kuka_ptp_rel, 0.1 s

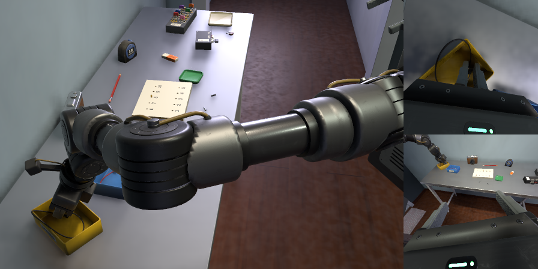R joints 76 46 -39 141 -62 1 -73, 423 -83 308, 28 87 -42, 96 -24 13, 110. L joints 33 97 -54 90 -51 -14 -35, 374 777 27, 29 36 -88, 86 -51 8, 13. Torso joints 626. Camera -326 758 729, 72 -33 -62, -41 -91 0

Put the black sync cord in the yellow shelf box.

L: PTP_REL {A1 0.01, A2 -0.14, A3 0.16, A4 -0.13, A5 -0.28, A6 -0.10, A7 -0.12}
L: GRIP(27.8)
